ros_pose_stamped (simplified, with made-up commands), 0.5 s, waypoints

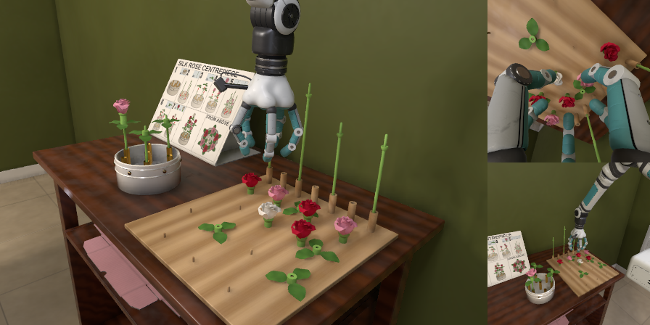R 639 19 173, 1 4 -100, 95 -32 0, 66, tips 0 -41 147, 39 -13 147, 24 33 147, -24 33 147, -39 -13 147. Base. Camera 135 -471 418, 63 69 -37, 75 -66 3
pose: {position: {x: 0.6394, y: 0.0188, z: 0.1733}, orientation: {x: -0.814, y: -0.581, z: -0.016, w: 0.014}}
gripper: {position: 0.0659}
thumb: {thumb_x: 0.0000, thumb_y: -0.0409, thumb_z: 0.1466}
index: {index_x: 0.0387, index_y: -0.0127, index_z: 0.1465}
middle: {middle_x: 0.0241, middle_y: 0.0332, middle_z: 0.1466}
ring: {ring_x: -0.0242, ring_y: 0.0330, ring_z: 0.1469}
little: {little_x: -0.0391, little_y: -0.0126, little_z: 0.1467}
base: {forward: 0.0000, left: 0.0000, turn_left: 0.000}

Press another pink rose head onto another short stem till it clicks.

pose: {position: {x: 0.6941, y: -0.1469, z: 0.1050}, orientation: {x: -0.793, y: -0.608, z: -0.024, w: 0.019}}
gripper: {position: 0.0658}
thumb: {thumb_x: 0.0000, thumb_y: -0.0405, thumb_z: 0.1466}
index: {index_x: 0.0388, index_y: -0.0127, index_z: 0.1464}
middle: {middle_x: 0.0237, middle_y: 0.0330, middle_z: 0.1465}
ring: {ring_x: -0.0237, ring_y: 0.0327, ring_z: 0.1468}
little: {little_x: -0.0393, little_y: -0.0128, little_z: 0.1467}
